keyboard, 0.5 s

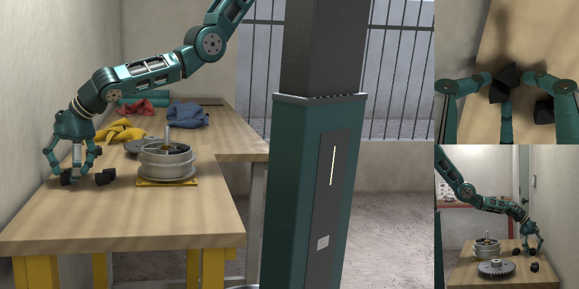R -350 323 867, -14 99 0, 99 14 -2, 53, tips 0 -35 152, 31 18 152, -30 17 152. Base. Camera 346, 1 27 96, 100 -3 0

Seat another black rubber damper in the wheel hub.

> f3 x13 thumb 0 6 0 index -6 -3 0 middle 6 -3 0
